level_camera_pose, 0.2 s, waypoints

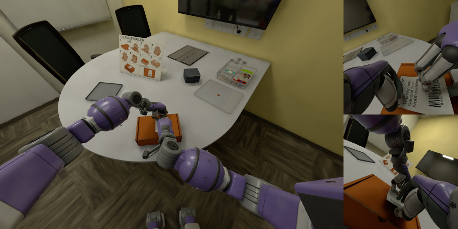R -46 507 303, -5 91 42, -11 -42 90, 19, tips 15 29 124, 23 63 125, 6 64 125, -10 41 61. L -56 542 389, 16 97 -17, -75 1 -66, 0, tips 18 -40 105, 20 -50 106, 7 -45 63, -10 -43 56. Base. Head -6 52. Camera 1362, 0 79 62, 100 0 0
R489627326495591542489458590019t500500500i500500500m500500500r500500500 L486636347516597483425501434000t500500500i500500500m500500500r500500500 B500500500 E500500

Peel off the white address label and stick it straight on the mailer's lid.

R489627326495591542489458590024t500497500i500502501m500501500r500500504 L486637347516597482425500434000t501492497i501506497r500500499
